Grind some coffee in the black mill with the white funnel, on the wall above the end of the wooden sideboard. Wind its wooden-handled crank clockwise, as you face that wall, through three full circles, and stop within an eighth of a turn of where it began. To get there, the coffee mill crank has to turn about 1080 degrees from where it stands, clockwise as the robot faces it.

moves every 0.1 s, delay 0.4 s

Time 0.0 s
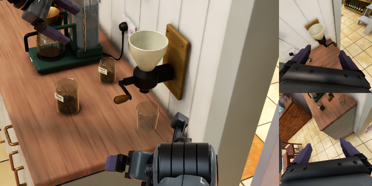C538 R505660393464570561592536514094e510622278 L461647508579560512484539409094e340635509

hold
L501507499500498499500
L503518498499496497500
L507531497498494495500
L511540495497491493500
L514544493497490492500
L515545492497490492500
L513541493497491493500e498506497
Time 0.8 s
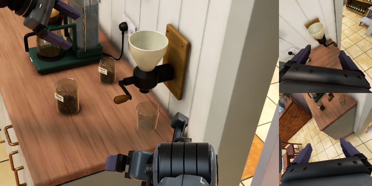C538 R505660393464570561592536514094e510622278 L462653508580558515489539409094e339637508

L511533495498492494500
L510529497498493495500
L510529498498493495500e507522498
L512531498498492494500e505557482
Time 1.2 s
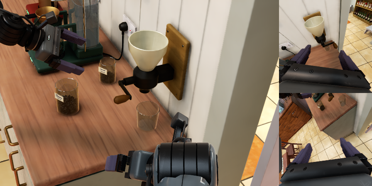C538 R506660393464570561592536514094e510622278 L469674505584549525508534406094e336645505

L515534494497493493500e508569472
L517539493497492493500e513569465
L518542496498490493500e518569456
L520544496497490493500e522563452
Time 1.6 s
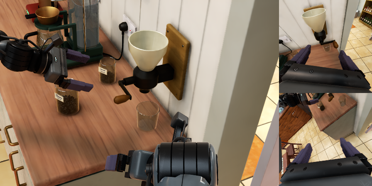C538 R505660393464570561592536514094e510622278 L474687504584543534522530407094e339656503

L521545497497490492500e526552454
L521543500497489492500
L522542501497489492500
L524542504497490492500e536525472
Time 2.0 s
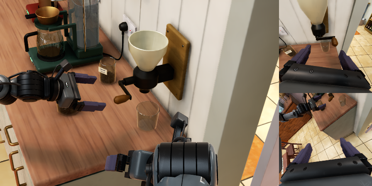C538 R505660393464570561592536514094e510622278 L482705502583536544538522410094e347685485

L526541507497490493500e540520475
L528537512497489493500e544517475
L530535515497489492500
L526527517497491493500
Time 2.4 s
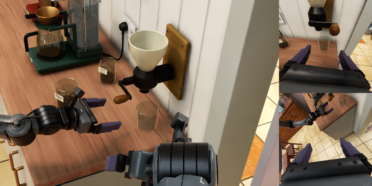C538 R505660393464570561592536514094e510622278 L491722502579529554552514416094e358698472

L521517517498493495500
L512508513499496498500
L504503506
L499501501499499500500
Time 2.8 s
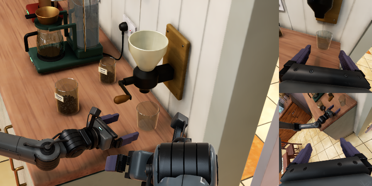C538 R506660393464570561592536514094e510622278 L505739508572522566567502426094e382706460

L499500500
L501500500500500500500
L503500505
L506501510
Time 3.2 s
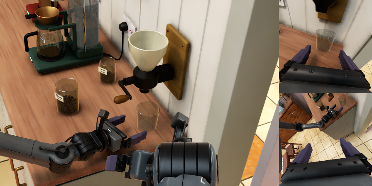C538 R505660393464570561592536514094e510622278 L508741512570521568570500428094e388706458

L512502517
L517503521
L520502523
L520503523
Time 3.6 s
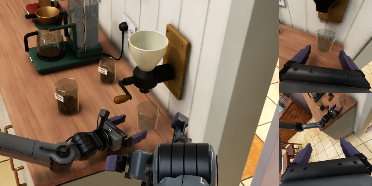C538 R505660393464570561592536514094e510622278 L509741513570521568570500428094e388706459

L518503519
L514502514
L508502508
hold
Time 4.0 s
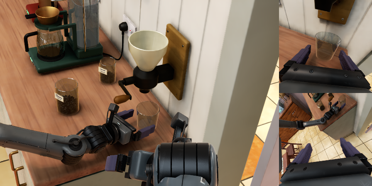C538 R505660393464570561592536514094e510622278 L518743524570520568570500429094e400703463

L500500500
L500500499500500500497
L500500500
hold
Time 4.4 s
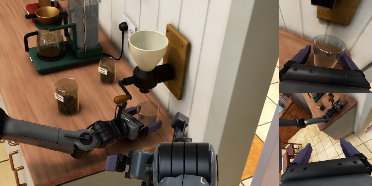C538 R506660393464570561592536514094e510622278 L522743528570521568570500428094e405701464

hold
hold
L500500500500500500497
hold
L500500500500500500497
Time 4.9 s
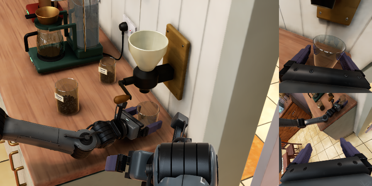C538 R505660393464570561592536514094e510622278 L522743528570521568570500428092e405701464

hold
L500500500500500500497
hold
L500500500500500500497
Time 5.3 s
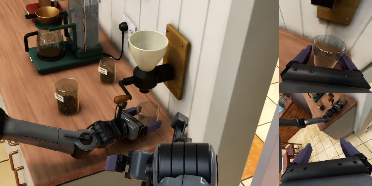C538 R505660393464570561592536514094e510622278 L522743528570521568570500428085e405701464

hold
L500500500500500500497
hold
L500500500500500500497
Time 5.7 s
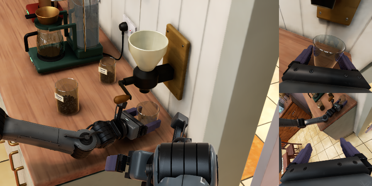C538 R505660393464570561592536514094e510622278 L522743528570521568570500428079e405701464

hold
hold
hold
hold
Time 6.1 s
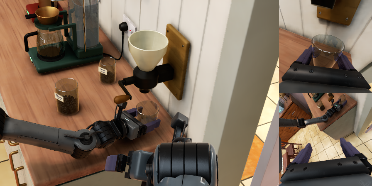C538 R505660393464570561592536514094e510622278 L522743528570521568570500428076e405701464

L497499504
L494497508
L492498511
L493501510500500500518
L496502506
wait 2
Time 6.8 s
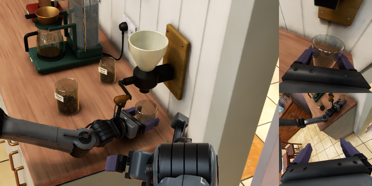C538 R505660393464570561592536514094e510622278 L520743530570521568570500428076e403701466

hold
hold
hold
hold
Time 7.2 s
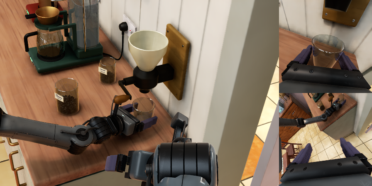C538 R505660393464570561592536514094e510622278 L519743532570521568570500428093e402701467

L491499491499501501500
L481497481498503503500e468508498
L471497472497504505500
L466494467496505506500
L464491465496505506500
L463489465496505506462
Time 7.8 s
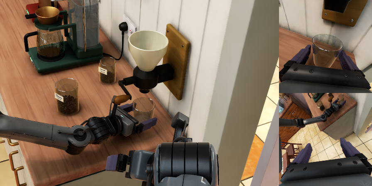C538 R506660393464570561592536514094e510622278 L515743528571523567568500427094e395703466

L464486466496505506500
L465482467496505506500e457492501
L467477469496505505500
L470472470496505505500
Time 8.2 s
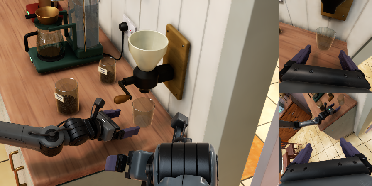C538 R505660393464570561592536514094e510622278 L499739513573534559563502422094e373703467

L477465475496505506500
L486459482496505506500
L504457493495505506500e503493517
L521461502495505506500e521501514
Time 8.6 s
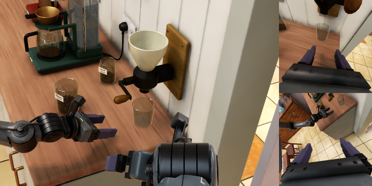C538 R505660393464570561592536514094e510622278 L486731500574543552557502418057e359700467

L533472512496505506500e538511504
L538485517497505506500e551518491
L532495515497504505500
L524500509497503503500
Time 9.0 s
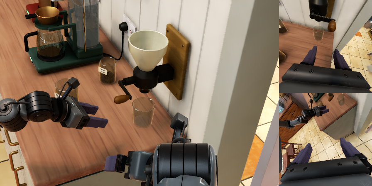C538 R505660393464570561592536514094e510622278 L483714493573553543550501414056e353695473

L512502505
L504502501
hold
hold
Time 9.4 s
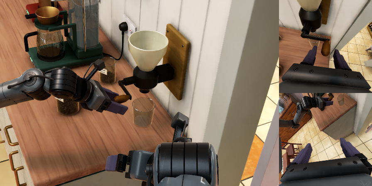C538 R506659393464570561592536514094e510622278 L499708500571561535545500411056e375702471

L500500500500500500497
hold
hold
hold
L500500500500500500497
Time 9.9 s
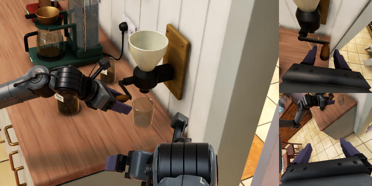C538 R505660393464570561592536514094e510622278 L500708500571561535544500410056e376702471

hold
L500500500500500500497
hold
L500500500500500500497
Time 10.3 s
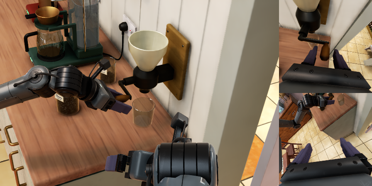C538 R505660393464570561592536514094e510622278 L500708500571561535544500410050e376702471

hold
L500500500500500500497
hold
L500499500500500500497
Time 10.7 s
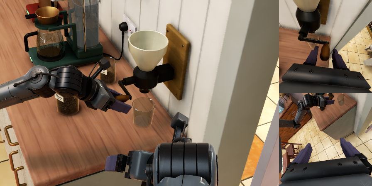C538 R505660393464570561592536514094e510622278 L500708500571561535544500410044e376702471

hold
L500500500500500500497
hold
L500500500500500500497
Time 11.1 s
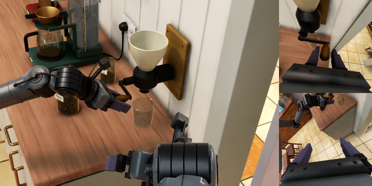C538 R505660393464570561592536514094e510622278 L500708500571561535544500410038e376702471

L500500500
L500500499500500500497
hold
L501500498500501500497
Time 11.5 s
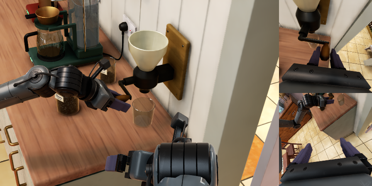C538 R505660393464570561592536514094e510622278 L500708501571561535544500410032e376702471

hold
L501501498
L501509499500500500500
L499520500
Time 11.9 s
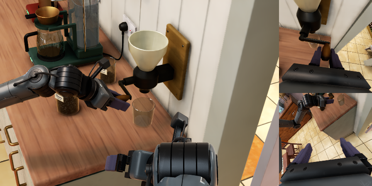C538 R505660393464570561592536514094e510622278 L499708501571561535544500410028e376702471

L496531508500500500497e486497504
L491538517e484497502
L486536529e484495503
L482529537e485494506
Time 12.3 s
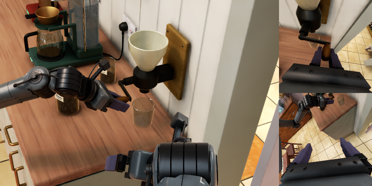C538 R505660393464570561592536514094e510622278 L499711501571561535545500410026e375701472

L479516543e487493510
L477504545e490491513
L478490545499500501500e493488516
L479477543e496486520
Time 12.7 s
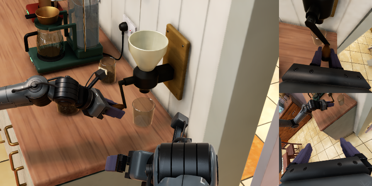C538 R506660392464570561592536514094e510622277 L494725513571561535544501410026e367699475

L483464536e499486521
L488455526e504486521
L495449513e510487521
L501447500e516488520
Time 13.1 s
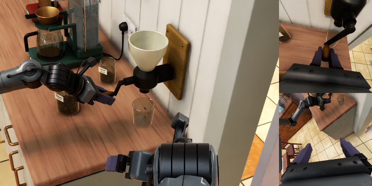C538 R506660392464570561592536514094e510622277 L486721530571561535543501410026e364694481

L508450486e522491516
L514456473e528493513
L519469462e530498506
L522485454e530504498
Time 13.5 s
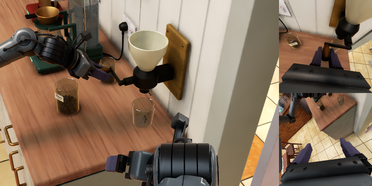C538 R506660392464570561592536514094e510622278 L483701534571562534543501410026e367689490

L524504450e524511489
L524520450
L520532458
L515539468
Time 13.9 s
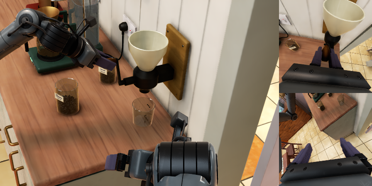C538 R505660393464570561592536514094e510622278 L490686520570561536545502411025e379687493

L508539481
L502533491
L500520496
L499509497
